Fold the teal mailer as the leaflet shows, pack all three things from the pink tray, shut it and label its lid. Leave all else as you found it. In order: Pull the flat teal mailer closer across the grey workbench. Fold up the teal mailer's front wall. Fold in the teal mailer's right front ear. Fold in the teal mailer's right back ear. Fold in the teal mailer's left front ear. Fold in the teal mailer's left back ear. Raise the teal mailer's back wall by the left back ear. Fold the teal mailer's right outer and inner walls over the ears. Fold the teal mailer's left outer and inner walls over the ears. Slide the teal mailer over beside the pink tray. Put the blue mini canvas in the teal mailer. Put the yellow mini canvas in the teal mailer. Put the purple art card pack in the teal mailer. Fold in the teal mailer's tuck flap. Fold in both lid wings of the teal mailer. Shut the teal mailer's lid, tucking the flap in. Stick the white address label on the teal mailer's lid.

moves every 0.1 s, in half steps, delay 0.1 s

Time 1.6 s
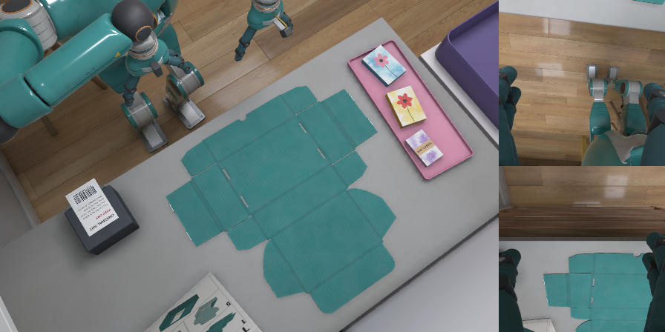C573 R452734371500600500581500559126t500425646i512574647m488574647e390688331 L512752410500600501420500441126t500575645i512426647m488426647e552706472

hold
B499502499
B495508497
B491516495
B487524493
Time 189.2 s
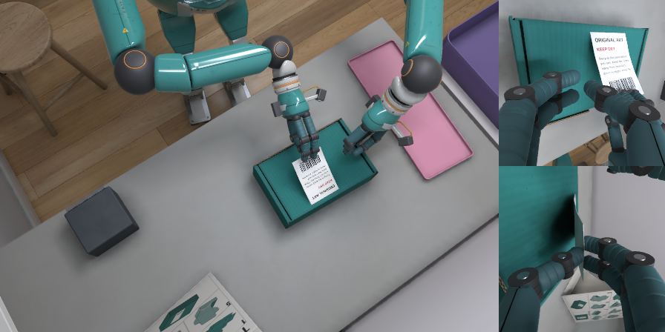C573 R535749334529544415527411464000t500495643i512507647m488506646e446714368 L559747336461587469423451459003t500511645i512490646m488490646e592708428

R493536511515500509500 L480528469
R496522506510500505500 L487518483
L498506494
hold
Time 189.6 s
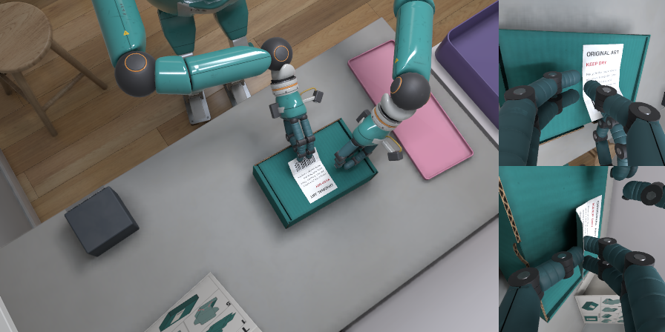C573 R534755336527552419532416457000t500495644i512507647m488506646e446716367 L556752331461587469423451459003t500511645i512490646m488490646e587711423

hold
L498500500
hold
R500500500 L483506489
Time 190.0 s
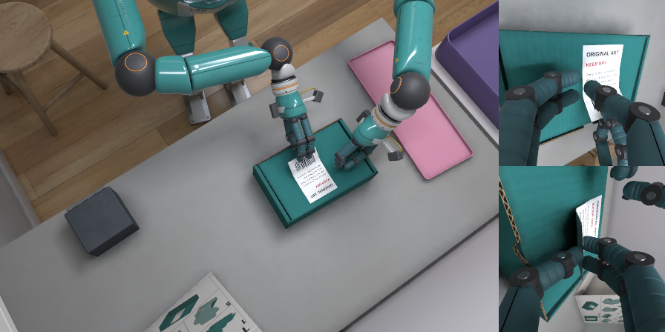C573 R534755336527552419532416457000t500494644i512506646m488506646e446716367 L556752331461587469423451459003t500511645i512490646m488490646e587711423

L452516470
L431530459
L435540463
L458542475
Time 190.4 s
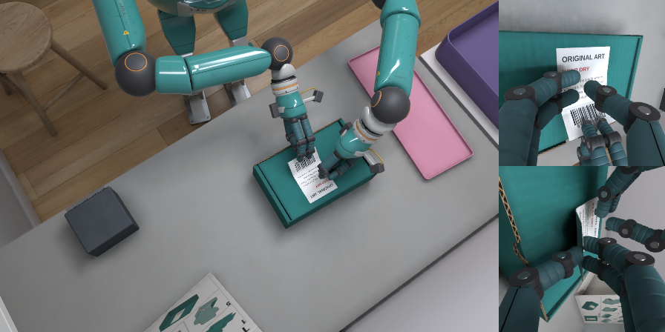C573 R533755336527552419532416457000t500494644i512506646m488506646e446716367 L545757325461587469423451459003t500511645i512490646m488490646e581713417

L481536487
L494528496
L498524500i500498501m500494503
Li500495502m500491504
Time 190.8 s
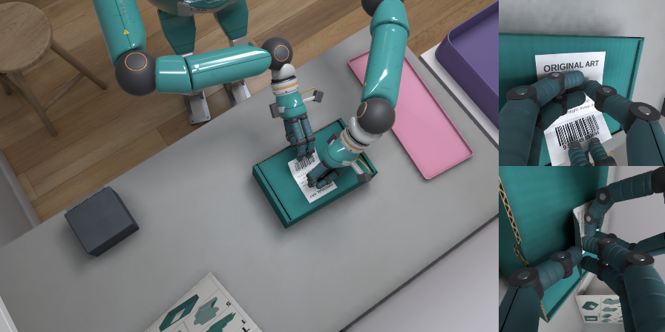C573 R534756336527552419532416457000t500493645i512505646m488505645e446716367 L541761322461586468423450459000t500511645i512495644m488497643e576716414

Rt500515493i500484491m500484490 Li500493503m500489505
Li500492504m500487506
Li500491504m500486506
L500522500i500490505m500484507
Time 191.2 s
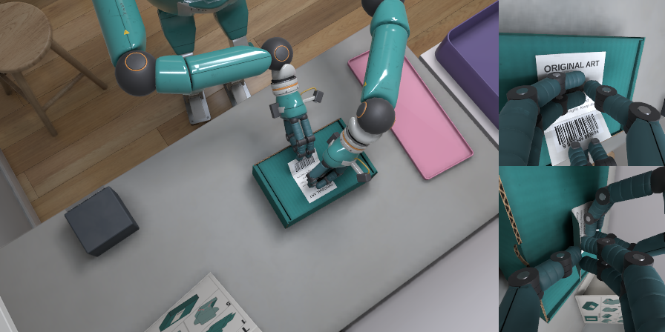C573 R534756336527552419532416457000t500492646i512505646m488504645e446717367 L541761322461586468423450459000t500511645i512495644m488497643e577716414

L500524500i500489505m500483507
L500526500m500482507
L500528500i500488505m500481507
Rt500517491i500485492m500486492 Li500487505m500480507
Lm500479507
Li500486505m500478507
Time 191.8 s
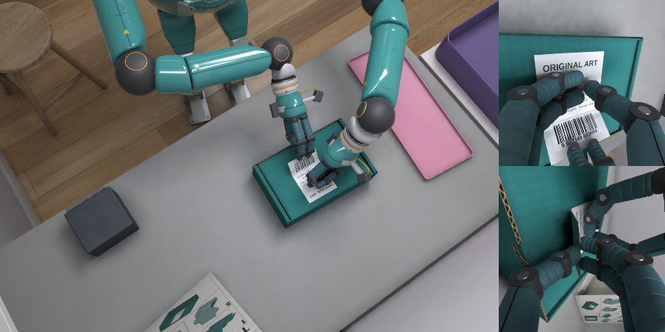C573 R534755336527552419532416457000t500492646i512504646m488503644e446717368 L541761322461586467423450460000t500511645i512493646m488495645e576716414

Li500486505m500477507
Rt500509496i500492496m500493496 Li500485505m500476507
R500498500t500500501i500499500m500499500 Lm500475507
R498498500t500498500i500502500m500501500 L502532502i500485505m500474507
Rt500498500i500503500m500503500 Li500485505m500474507
R496500502t500497499i500504500m500505500 Li500485504m500473507
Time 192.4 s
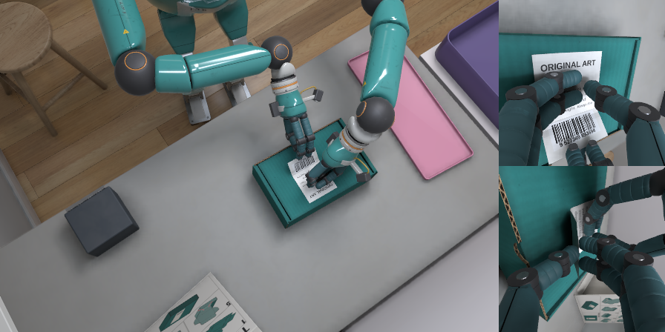C573 R533755337527551419532415457000t500489647i512505646m488504644e446716367 L540760322461586467423450460001t500511645i512492646m488494645e576716414

R493500509t500494498i500508500m500509501 Li500484504
R491500513t500495498i500508501m500508502 Lm500472507
R489498515t500499497m500506502 Lm500471507
R489496519m500504502
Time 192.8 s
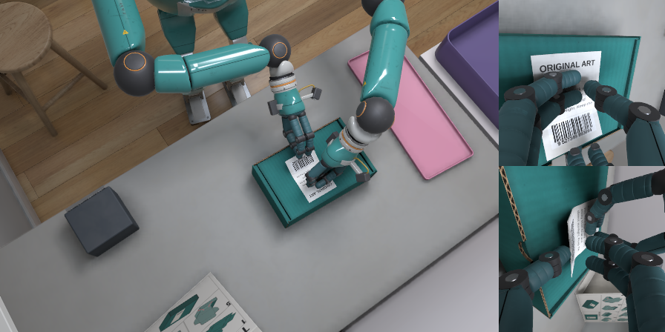C573 R532755338527551418532415457016t500479647i512513646m488512645e445716367 L540760322461586468423450460002t500511645i512491646m488493645e576716414

R490496521t500505497i500502500 Lm500470507
R490496523t500506496 Li500485505
R492498521t500505498m500501500 Lm500470507
R495504508t500501501 Li500485505m500469507
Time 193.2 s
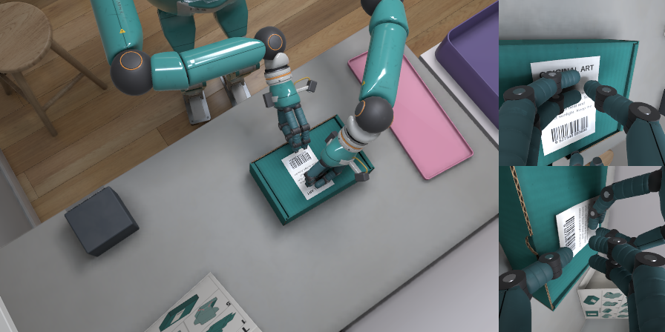C573 R530754343527551418531415458015t500483644i512515646m488515647e444716367 L540760322461586467423450460003t500511645i512490646m488492646e576716414

hold
hold
Lm500469506
Lm500468506
R502502498
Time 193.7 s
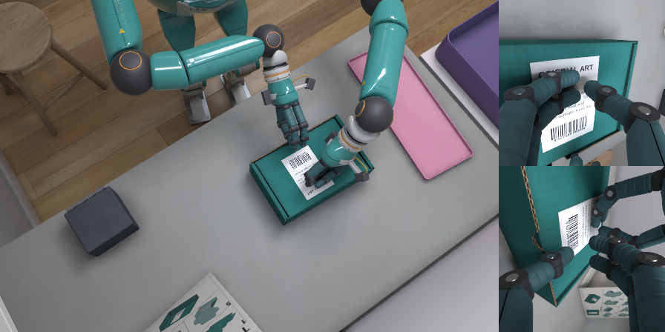C573 R529754343527551419532415457015t500483645i512515646m488515647e444715367 L539760322461586467423450460003t500511645i512489647m488492646e576716414

R504500496502500502500
R505494492510502505500 Lm500468506
R507490487519504509500 Li500486504
R511490485523504512500 Li500487504m500467506
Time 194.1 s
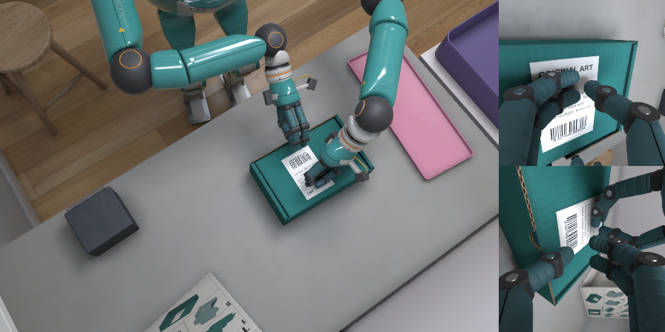C573 R530753343525556421533419453015t500483645i512515646m488515647e444714367 L539760322461586467424450460003t500511645i512489647m488491646e576716414

R513494481523504512500
R514502477523504510500
R514512473523504510500 Lm500466506
R514524473519504509500
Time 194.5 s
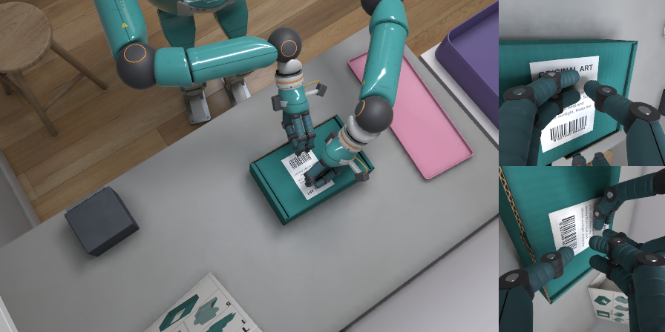C573 R532752339517571431538431438015t500483645i512515646m488515647e448712369 L539760322461586467424450460003t500511645i512489647m488491646e576716414

R510536477515502507500
R507538485 Li500488504
R503530490 Lm500465506
R504522494
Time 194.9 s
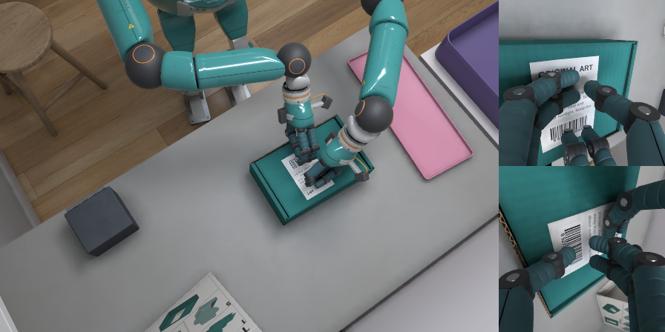C573 R533758336513577437540438432011t500486644i512515646m488515647e451714370 L539760322461586467424450460004t500511645i512489647m488491646e576716414

Rt500495502
Rt500493503 Li500489504
Rt500491504 Lm500465506
R502510494t500485504i500504500m500504500 L510532499t500504500i500485504m500460505
R502496498t500474504i500513500m500513500 L506510500502500500500t500513500i500475502m500450501
R498478502t500465503i500517500m500517500 L504482504500500500500t500521500i500464500m500440496
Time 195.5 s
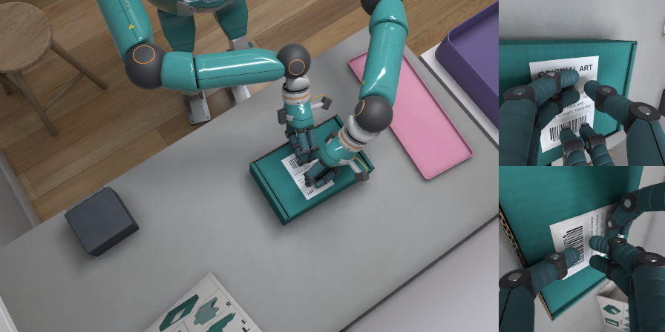C573 R533759336513577437540438432010t500489643i512516646m488516647e451714370 L539760322461586467424450460005t500512645i512488647m488490646e576716414

R481450507504502496500t500465501 L519454519500500498500t500519500i500463497m500443494
R459430511509504489500t500472499e451472486 L535438535500500494500i500481497
R432432507519506481500t500496499e412484477 L550442552499498492500i500504499m500484496
R412452501526508472500t500510500 L557456568497498490500i500514500m500523503
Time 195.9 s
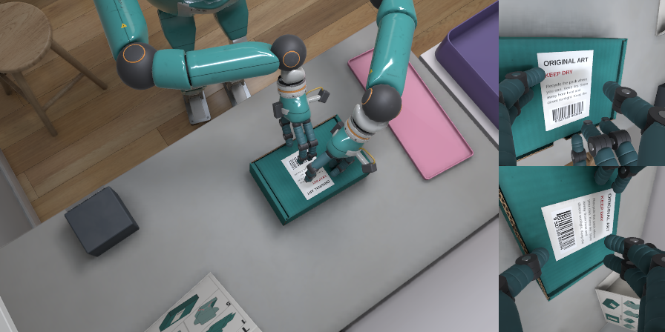C573 R529749337515578440536439430061t500453645i512532646m488532647e446710368 L543751326462586467423451459072t500532646i512452647m488435644e580710417

R403462495530508470500t500514501 L562470576499498490500i500513500m500533504
R401460495532510470500t500510500 L562470576499496490500m500530503
R399464496532510470500 L562474576499496490500m500517500
R408466497528508470500 L564474575499498490500i500502500e546474577
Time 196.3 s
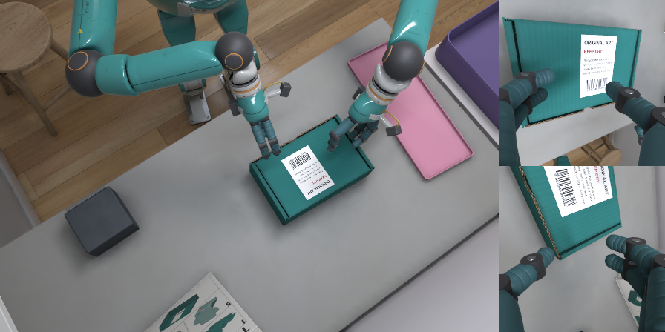C573 R509739338530585456519449416052t500463646i512533646m488533647e420710364 L556742341470589464420456458054t500534645i512465647m488459647e594705432

R444480498517504483500t500501500 L562472576501498488500i500501500
R482494499506502496500 L557474570501498490500
L537486541500498494500
L513496513
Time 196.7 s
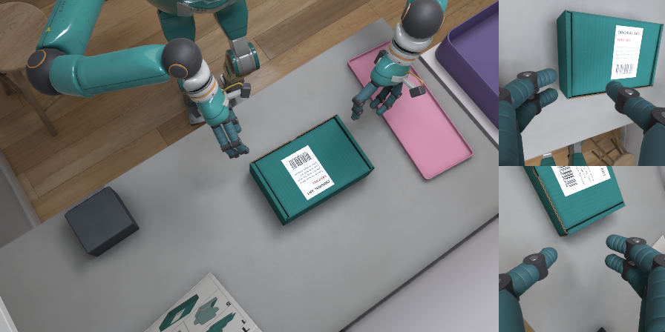C573 R496734338541585466509459409050t500465645i512533646m488533647e404712366 L569736357478590463418463457050t500534646i512467647m488467646e603700449

hold
hold
hold
hold
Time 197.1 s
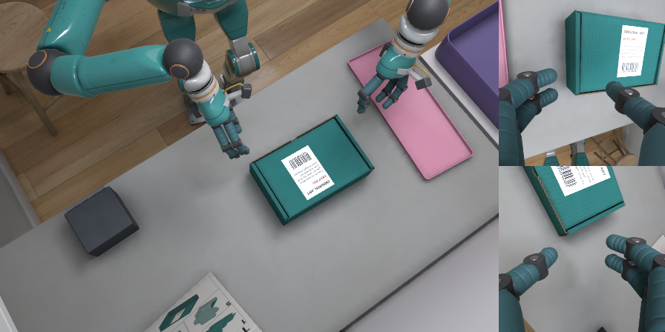C573 R496734337541585466509459409050t500466645i512533646m488533647e404711366 L571735359479591463418463457050t500534646i512467647m488467646e604700451

L502502500
hold
hold
hold
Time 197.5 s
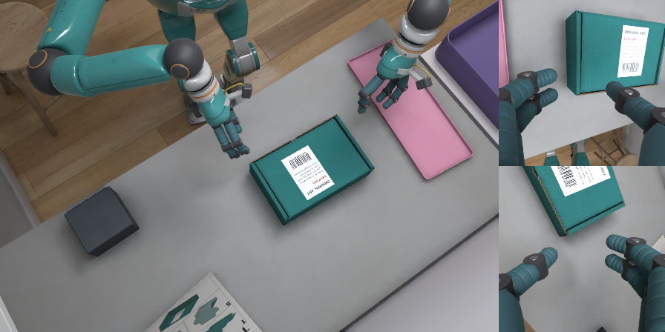C573 R497734337540585466509459409050t500466645i512533646m488533647e404711366 L571735359479591463418463457050t500534646i512467647m488467646e604700451

hold
hold
hold
hold
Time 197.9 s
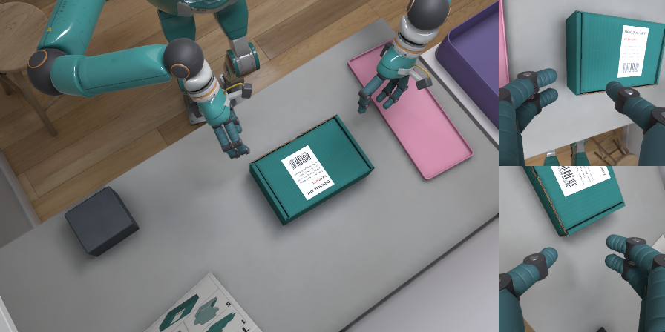C573 R497734337540585466509459409050t500466645i512533646m488533647e404711366 L571735359479591463418463457050t500534646i512467647m488467646e604700451

done
